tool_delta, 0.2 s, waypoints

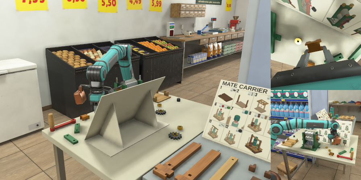R -199 516 1154, 0 100 0, -14 0 -99, 45. Base. Camera 1401, 0 31 95, 100 0 0

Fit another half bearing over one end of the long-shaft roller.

R506486452500500483490 B500500500
